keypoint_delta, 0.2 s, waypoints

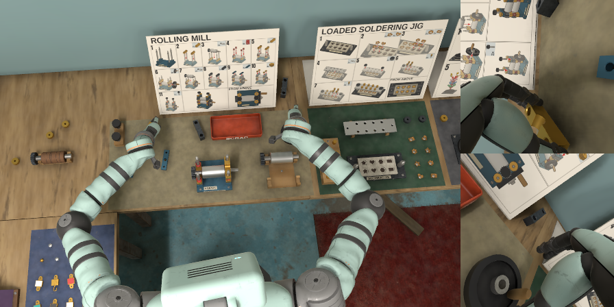R 226 1292 542, 21 98 -1, 2 0 100, 81, tips 13 -10 103, 18 88 105, 3 89 105. L -278 1336 529, -40 89 23, -50 0 -87, 62, tips 14 -4 106, 18 -75 108, 2 -82 105. Base. Camera 1364, 0 95 32, 100 -1 0

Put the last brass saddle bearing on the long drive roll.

R500500500t500499500i500502499m500500500 L517470489509501507488501482t500476498i498506501m502517499 B500500500
